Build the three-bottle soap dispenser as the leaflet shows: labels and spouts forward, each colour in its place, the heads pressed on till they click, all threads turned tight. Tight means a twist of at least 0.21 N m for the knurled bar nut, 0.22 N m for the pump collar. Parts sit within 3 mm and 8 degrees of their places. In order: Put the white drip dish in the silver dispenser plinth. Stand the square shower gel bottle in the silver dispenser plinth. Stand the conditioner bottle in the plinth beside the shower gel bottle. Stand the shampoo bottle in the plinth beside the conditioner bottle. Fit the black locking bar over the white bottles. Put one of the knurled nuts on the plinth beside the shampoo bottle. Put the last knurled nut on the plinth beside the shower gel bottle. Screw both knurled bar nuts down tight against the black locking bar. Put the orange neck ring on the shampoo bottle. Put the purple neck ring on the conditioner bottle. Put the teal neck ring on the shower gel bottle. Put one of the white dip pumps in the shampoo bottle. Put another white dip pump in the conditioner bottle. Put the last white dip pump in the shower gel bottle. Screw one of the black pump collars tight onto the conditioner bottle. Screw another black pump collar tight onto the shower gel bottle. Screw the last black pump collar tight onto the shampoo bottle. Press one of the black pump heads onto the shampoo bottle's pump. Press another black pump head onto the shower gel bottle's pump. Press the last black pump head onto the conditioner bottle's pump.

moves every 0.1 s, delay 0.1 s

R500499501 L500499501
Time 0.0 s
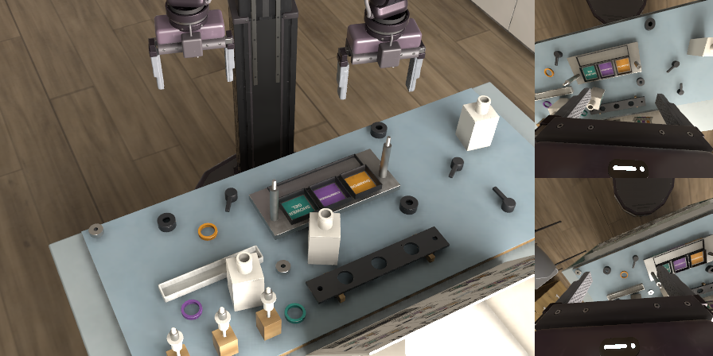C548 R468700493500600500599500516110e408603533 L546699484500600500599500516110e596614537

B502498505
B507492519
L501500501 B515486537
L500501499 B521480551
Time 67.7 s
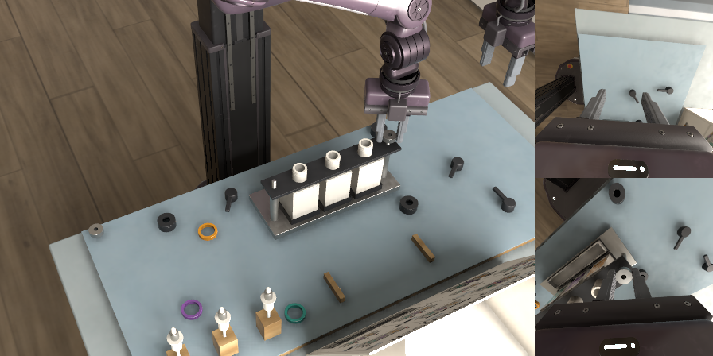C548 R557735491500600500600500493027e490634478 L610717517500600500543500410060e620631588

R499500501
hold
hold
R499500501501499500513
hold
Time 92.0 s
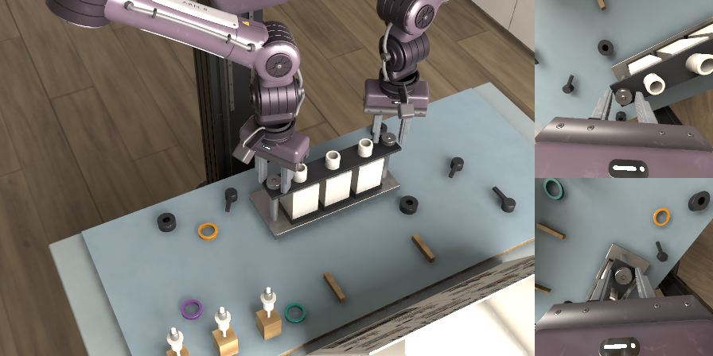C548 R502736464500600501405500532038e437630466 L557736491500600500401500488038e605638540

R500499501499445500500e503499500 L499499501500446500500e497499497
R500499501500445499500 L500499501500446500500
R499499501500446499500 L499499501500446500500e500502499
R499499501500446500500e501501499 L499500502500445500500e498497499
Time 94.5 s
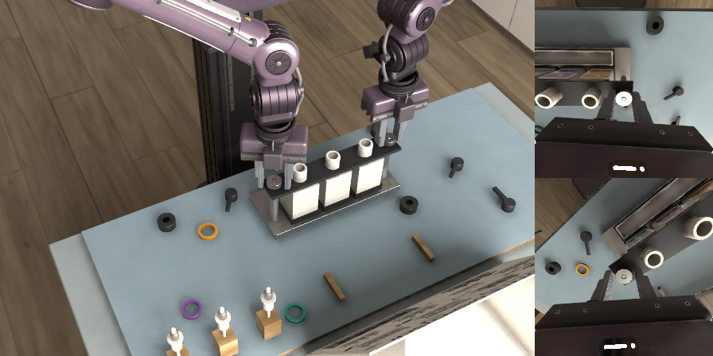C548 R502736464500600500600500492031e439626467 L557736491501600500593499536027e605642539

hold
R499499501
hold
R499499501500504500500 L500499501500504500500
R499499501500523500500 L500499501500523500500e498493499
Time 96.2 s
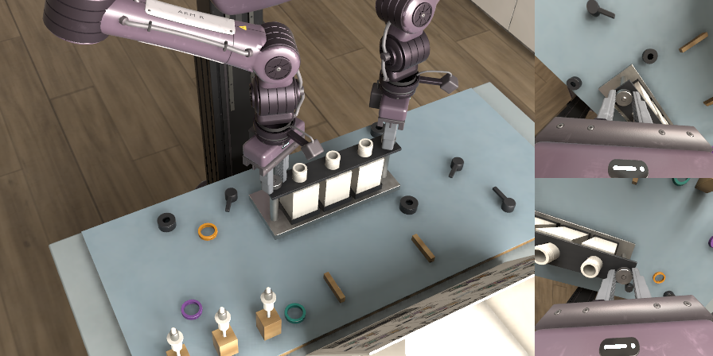C548 R502736464500600500420500440027e433639464 L557736491500600500455500411027e599626538

R499500501500554500500e501505499 L499500502500555499500e494494497
R499500501500554501500e505496500 L499500502500555499500
R499500501500554501500 L499500502501554500500e499502498
R499500501500554501500 L499499502501554500500
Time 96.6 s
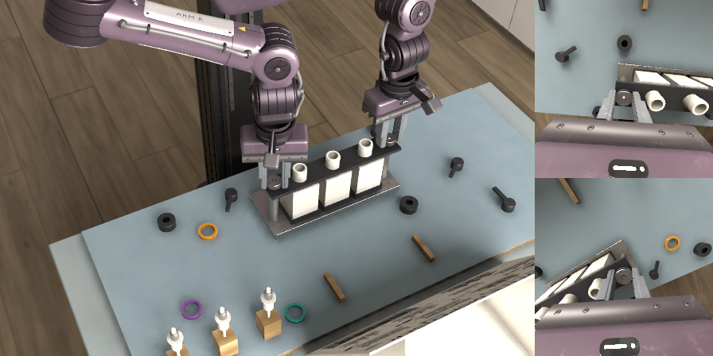C548 R502736464500600500402500518027e433640464 L557736491500600499404500473027e597624538

R499500501500555501500e503500500 L499499503500554500500e500503498
R499499501500555500500e504497500 L499499503500554499500e500503499
R499500501499554501500 L499499503500554499500e499503498
R499500501500554501500e503501499 L500499502501554500500e499501498
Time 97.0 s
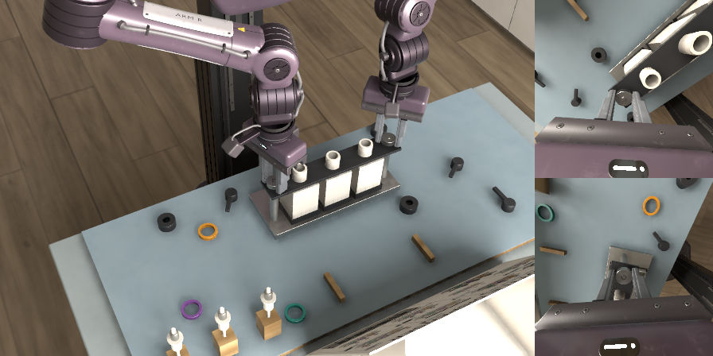C548 R502736464500600500447500585027e433640464 L557736491500600499415501553027e597624538

R499500501500554500500e503498500 L500500502501555500500e500502498
R499500501500554501500 L500500502500554499500e499501498
R499500501500554501500e503500500 L500500502500554499500e500502499
R499500501500555500500e503497500 L500500502500555500500e499501499
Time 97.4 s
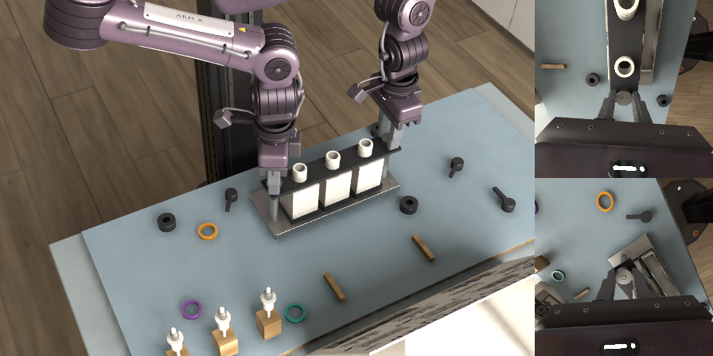C548 R502736464500600500526500596027e433640464 L557736491500600499482501598026e597624538

R499500501500554500500 L500500502501554500500
R499500501500554500500 L500500502500554499500
R499500501500551501511e499507498 L500500502500551499511
R499500501500532501500 L500500501501531500500
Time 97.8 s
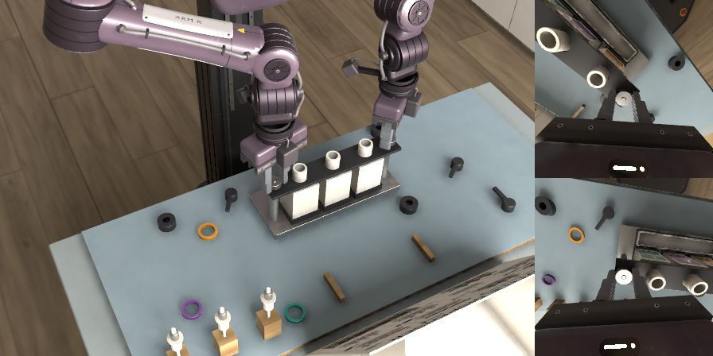C548 R502736464500600500588500548027e433642464 L557736491500600499559500581026e594620537

L500499501501510500500
R499499501500501500500
hold
hold
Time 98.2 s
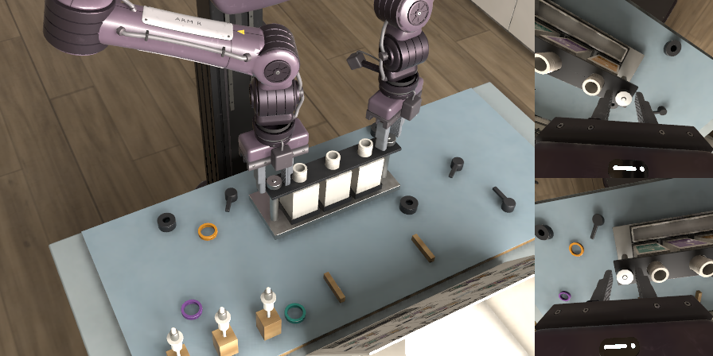C548 R502736464500600500592500539038e433642464 L557736491500600500566500575037e594619537

R501499502500496500500 L500500501500497500500
R501500502500477500500 L500500501499483500500
R500500501500456500500e505492501 L500499501499467500500
R500499501500447500500 L500499502500460500500
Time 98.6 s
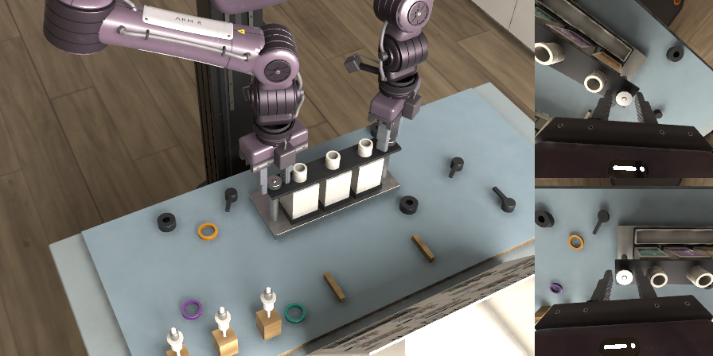C548 R502736464500600500573500568038e433641464 L557736491500600500544500590037e595621537

R500498501500446499500 L500499502500459500500
R500499501500446499500 L500499501500459500500
R499500501500446500500e505492500 L500500501500459500500
R500499501500446500500 L500500501500459500500
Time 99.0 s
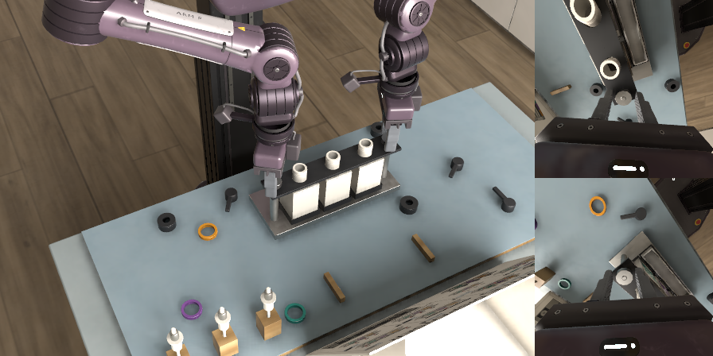C548 R502736464500600501500499600038e434637464 L557736491500600500483500599037e599626538

R500499501500446500500e506490501 L500500501499462500500
R500499502500446500500 L500500501499477500500
R500499502500446500500e507489502 L500499502500492500500
R500499501500446499500
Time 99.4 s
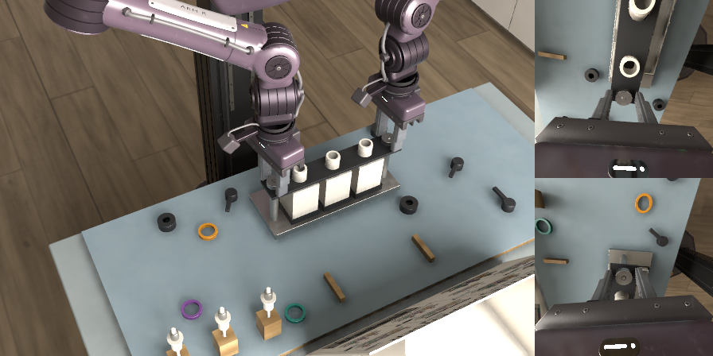C548 R502736464499600501426499567038e436633465 L557736491500600500448500586037e600629538

R500499501500446499500
R499500501500446500500e508489502
R500500501500446500500e506493501
R500499501500446499500e501500500
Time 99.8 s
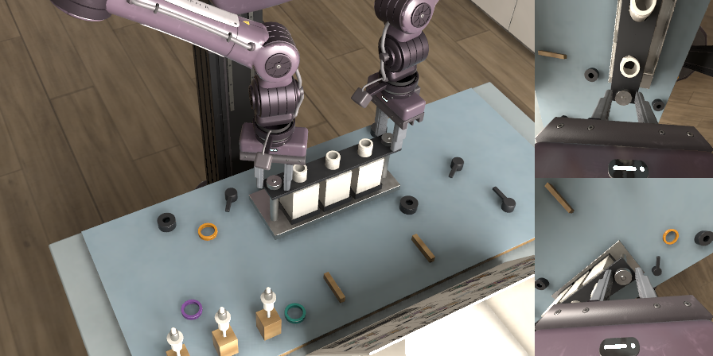C548 R502736464499600501400499491038e438629466 L557736491500600500448500586037e600629538

R500499501500446499500e500502499
R499499501499446500500e500505498
R499499501500446500500
R500500502500445500500e502500500
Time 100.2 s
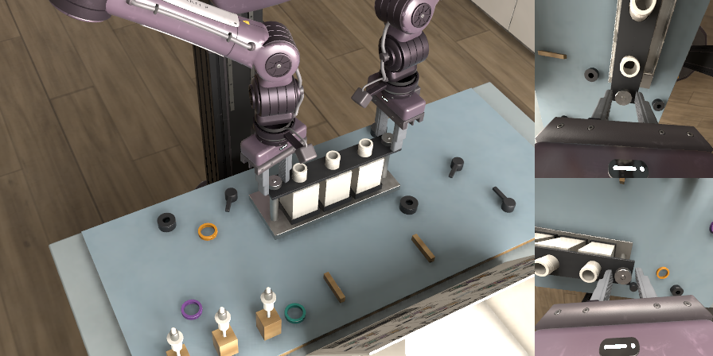C548 R502736464500600500439500421038e437630466 L557736491500600500449500586037e600629538

R501499501500446499500
R500499502500446500500
R500499501500446500500e502501499
R500500501500446500500
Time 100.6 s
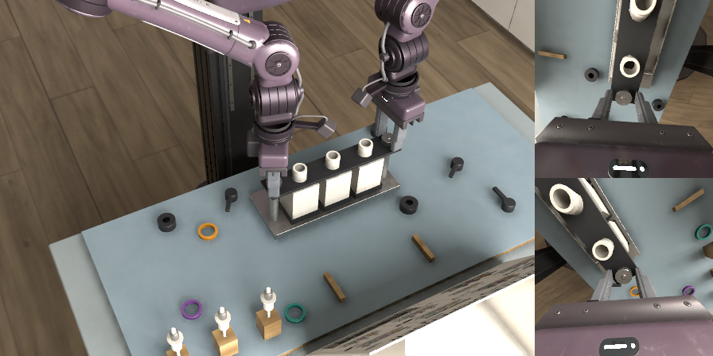C548 R502736464500600500517500402038e438629466 L557736491500600500449500586037e600629538

R499500501500446500500e499505498
R499499501500445500500
R500499501501445500500
R500499501500446500500
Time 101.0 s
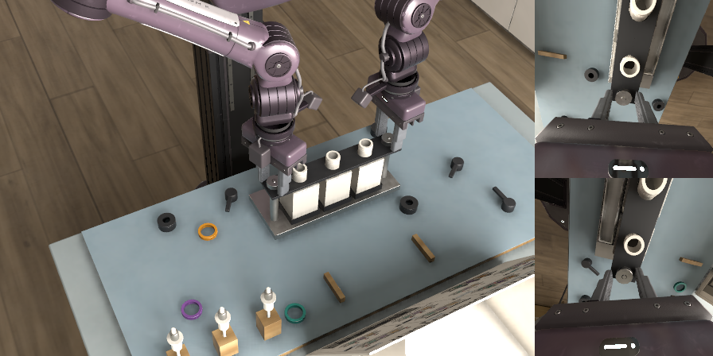C548 R502736464500600500585501447038e438628466 L557736491500600500449500586037e600629538

R500499501500450499500
R500499502500469500500
R500499501500489500500
hold
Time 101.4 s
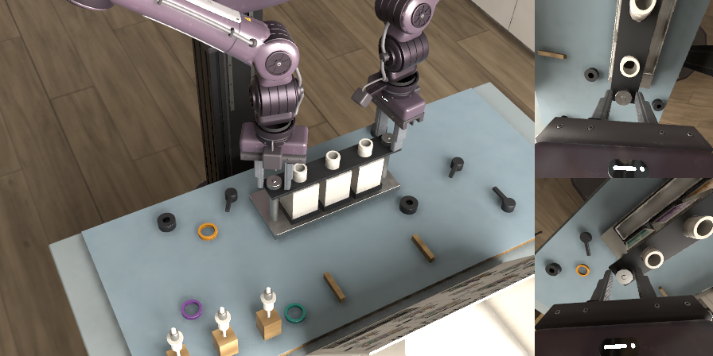C548 R502736464500600500600500492038e439626467 L557736491500600500449500586037e600629538

hold
R499499501500501500478 L500499501500500500478
hold
hold
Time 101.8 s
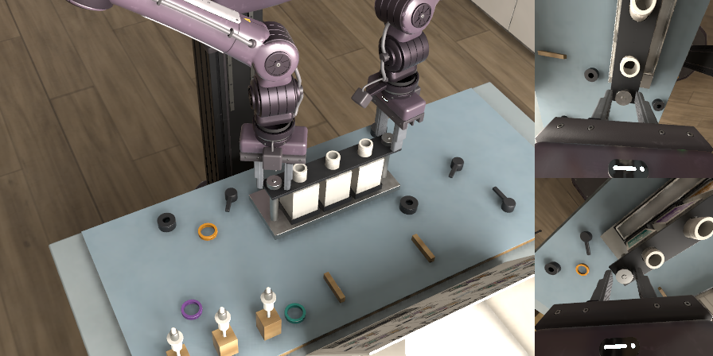C548 R502736464500600500600500492038e439626467 L557736491500600500449500586037e600629538

hold
hold
hold
hold
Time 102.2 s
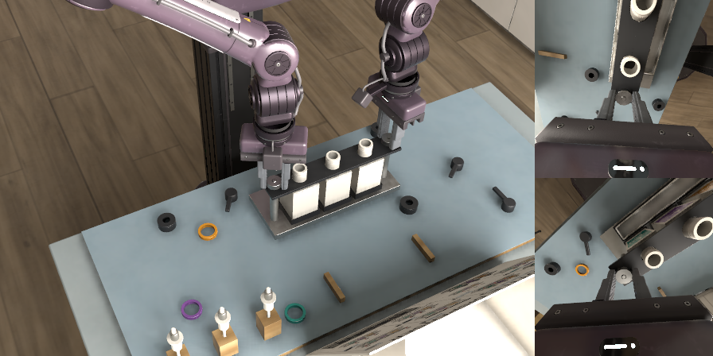C548 R502736464500600500600500492027e439626467 L557736491500600500449500586026e600629538

hold
R499500501500504500500 L499500502500503500500
R499500501500523501500 L499500502500517500500
R499500501500543501500 L499500502500533500500e493491497
R499500501500552500500 L499500502500540500500
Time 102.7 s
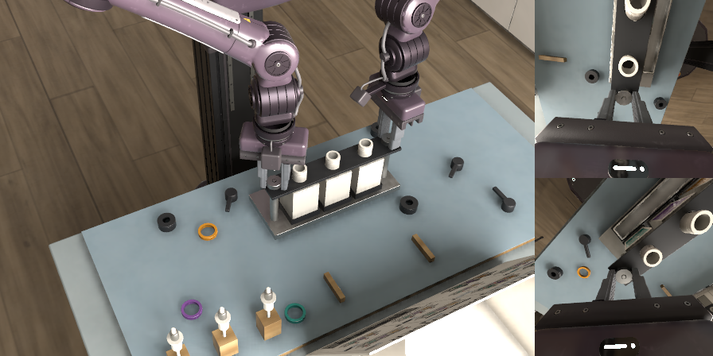C548 R502736464500600500595500468027e438628466 L557736491500600500465500594026e599627538

R499500501500554500500 L499500502500541500500
R499500501500554501500 L499500502500541500500
R500500501500554501500 L499500502500542500500
R500500501500555500500e499509498 L499500502500542499500
